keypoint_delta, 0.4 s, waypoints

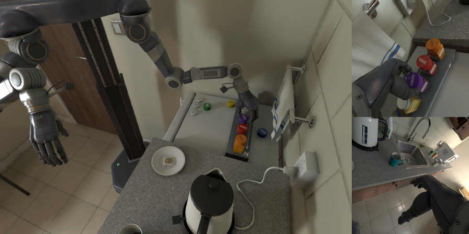R -413 489 371, 0 100 0, 32 0 -95, 96, tips 15 -12 123, 21 106 124, 4 106 125, -13 107 122, -28 104 102. L 298 670 642, 1 100 0, -61 1 79, 39, tips 19 -17 125, 24 -72 126, 6 -69 125, -10 -42 56, -22 -42 51. Base. Camera 791, -5 71 71, 100 7 0

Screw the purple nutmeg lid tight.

R500500500 L499501501515500490481501508t494483497i499511498m501506498r500500500l501501500 B500500500
